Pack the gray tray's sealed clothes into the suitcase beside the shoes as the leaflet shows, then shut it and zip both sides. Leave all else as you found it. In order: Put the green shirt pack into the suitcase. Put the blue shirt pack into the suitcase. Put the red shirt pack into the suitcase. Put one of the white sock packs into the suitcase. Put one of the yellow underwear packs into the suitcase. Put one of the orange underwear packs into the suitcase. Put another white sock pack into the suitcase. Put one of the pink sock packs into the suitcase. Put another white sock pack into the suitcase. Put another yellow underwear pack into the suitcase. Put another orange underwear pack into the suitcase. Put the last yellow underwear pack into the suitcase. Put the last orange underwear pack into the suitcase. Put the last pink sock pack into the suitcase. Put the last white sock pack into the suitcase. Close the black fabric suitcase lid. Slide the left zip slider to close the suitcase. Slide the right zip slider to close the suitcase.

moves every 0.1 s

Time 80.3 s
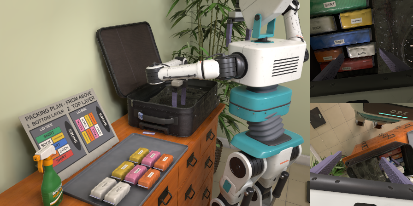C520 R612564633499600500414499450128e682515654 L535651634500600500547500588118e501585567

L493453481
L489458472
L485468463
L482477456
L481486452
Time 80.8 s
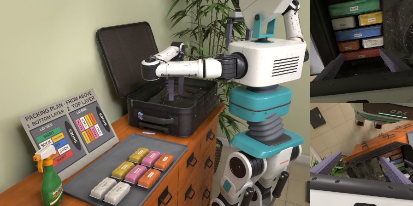C520 R612564633499600500414499450128e682515654 L528631618500600501547499588118e495576551

L480493451499500500500
L480498450
L480500449
L480500450
L480501450
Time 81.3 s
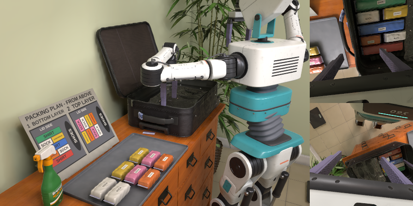C520 R612564633499600500414499450128e682515654 L517628590500600501547499588118e497573518

L480501450
L480501450
L480503450e533491447
L481506450e536494454
L482509451e538495459
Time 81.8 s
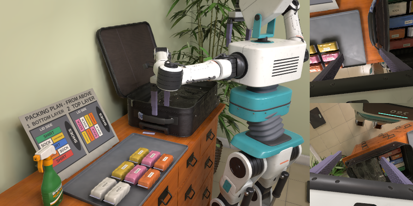C520 R612564633499600500414499450128e682515654 L506630563500600500547499588118e514568488

L482512451e539494464
L482514451e539495469
L483515451
L483516452
L484517452
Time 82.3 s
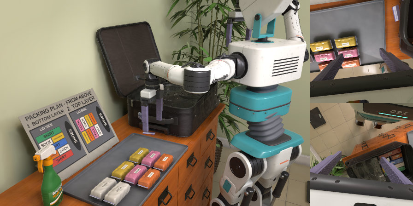C520 R612564633499600500414499450128e682515654 L496638536501600500547499588118e535565472

L484518452
L484518452500500501503e524501490
L484518452e520505492
L484517452e516503494
L483517452e509503497
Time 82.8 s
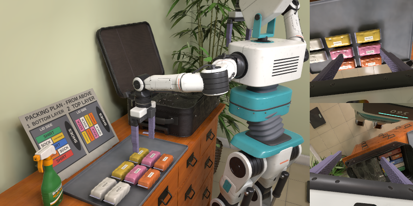C520 R612564633499600500414499450128e682515654 L487648510500600501547499588121e547565466

L484517453e506504498
L486515459e503503499
L489512467e502505499
L494506482
L498502494
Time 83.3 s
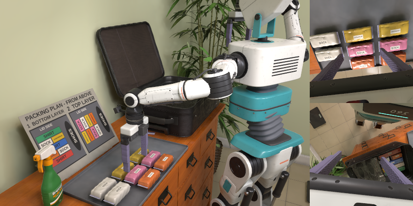C520 R612564633499600500414499450128e682515654 L481655490500600501547499588121e549568466

hold
L500499500499500500500
L500501500
L500511501
L501520501
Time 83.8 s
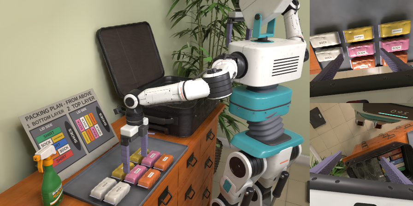C520 R612564633499600500414499450128e682515654 L481657490500600500547500588121e548568466

L501523500
L501522500
L500520501e496509501
L500517500e497508500
L500510500e499504501
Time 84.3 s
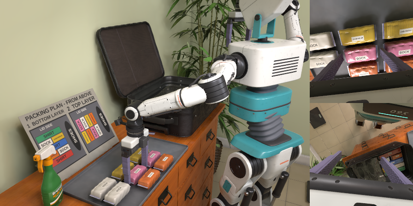C520 R612564633499600500414499450128e682515654 L481668490500600500547500588121e546572467

hold
hold
L500499500500500500460
L500500500500500500460
L500500500500500500460
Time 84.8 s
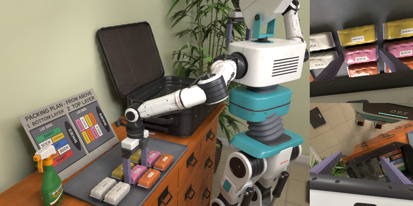C520 R612564633499600500414499450128e682515654 L481669490500600500547500588112e546572467

L500500500500500500460
L500497500500500500490
L500482500500500500490
L501466502500500500490
L502461514500503500500e507490498
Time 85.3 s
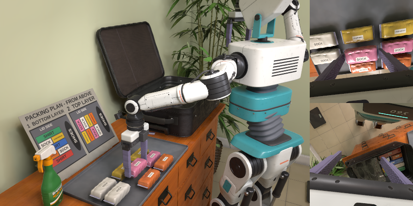C520 R612564633500600500414500450128e682515654 L481659491500600500547500588111e548568466

L502464527500507500500
L502472538500512499500
L503478544500516499500
L503481546500518500500e482499507
L504482546500518500500e482501507
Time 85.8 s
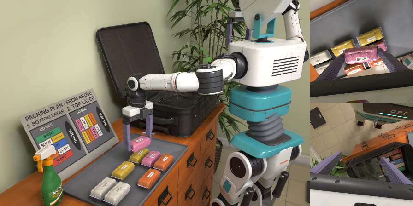C520 R612564633500600500414500450128e682515654 L483645513500600499569501572111e543565468

L504482545501518500500e478502510
L504482545501518499500e475503512
L503482546500518499500
L503483546500518500500
L504482546501517500500
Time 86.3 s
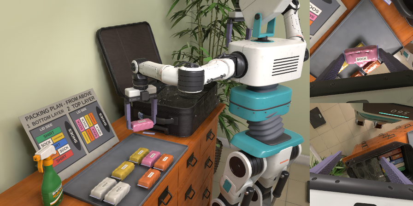C520 R612564633499600500414500450128e682515654 L485635539500600500590500544111e529566475

L504481546501517500500
L503482546500518500500e467507528
L503483546500518500500e467510531
L503484547500517500500
L504486547500517500500
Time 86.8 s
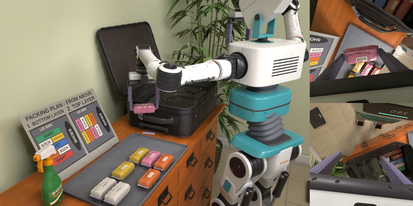C520 R612564633499600500414500450128e682515654 L487626564500600499599500512111e511569491

L504489547500518500500
L503491548501518500500
L503494549501517500500
L504497549501517500500
L504499549500518500500
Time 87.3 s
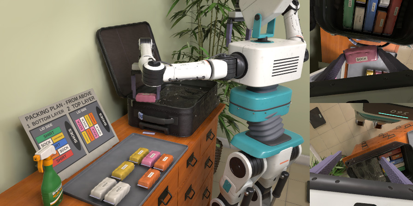C520 R612564633499600500414500450128e682515654 L490622591501600500598499478111e498571516

L504500549500518501500
L503504549501518501500
L503510546501516500500
L503525534501510500500
L502539521
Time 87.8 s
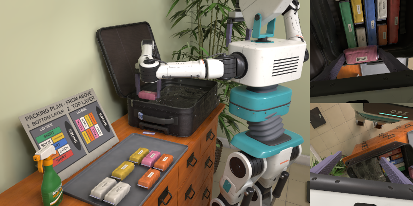C520 R612564634499600500414500450128e682515654 L492630614500600499588499453111e495575539

L500542509
L500535502
L500520499
hold
hold
hold
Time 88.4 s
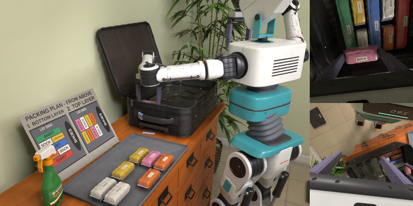C520 R612564633499600500414499450128e682515654 L492642615500600500589500454111e495579540

hold
L499510499
L499520499e500501499
L499524499e500502500
L500521500e501507498
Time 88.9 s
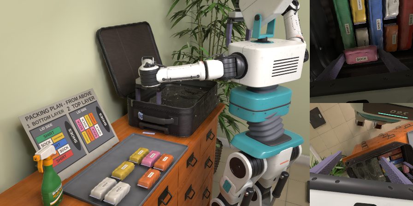C520 R612564633499600500414499450128e682515654 L491651615500600500589500454111e495580540

L501517500e501507499
L500512500500500500510e500502501
L500506500500500500507e500501500
L500501500
hold
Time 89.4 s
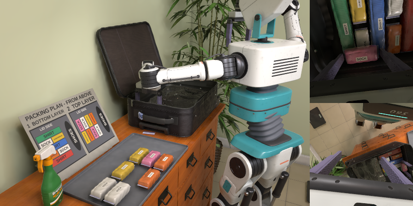C520 R612564633499600500414499450128e682515654 L492655615500600500589500454118e495582540

hold
hold
L500497500
L500482500
L500464500
L500453500
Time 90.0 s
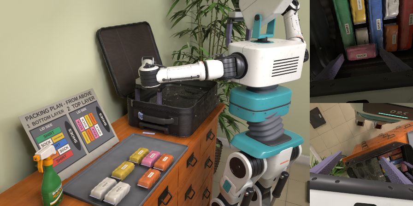C520 R612564633499600500414500450128e682515654 L491647615500600500589500454118e495580539

L500451497
L497457485500497500500
L493466471499494500500
L489480458499490500500
L487493452500486500500
